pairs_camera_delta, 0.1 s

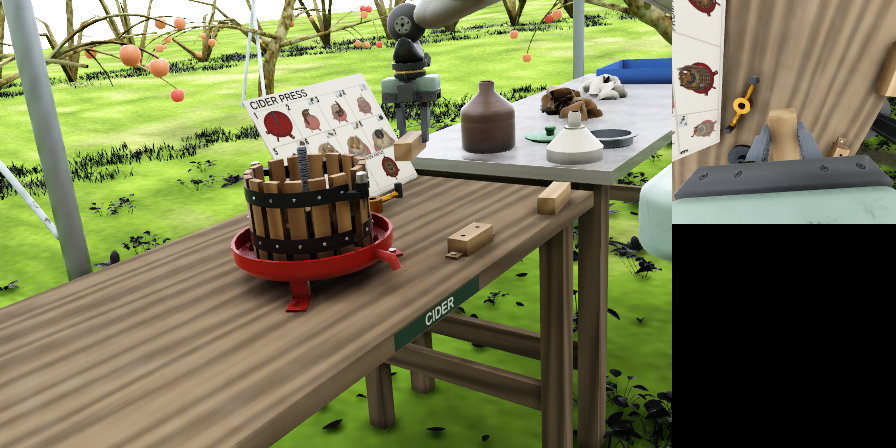R 160 -179 1416, 10 95 31, 93 2 -37, 35. Base. Camera 445, -10 -95 -30

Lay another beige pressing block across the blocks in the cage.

position x=-36 y=-22 z=-43 rotation rx=-1.2 ry=-9.5 rz=-3.5 grip=-35 | base forward=+0 left=+0 turn_left=+0.0
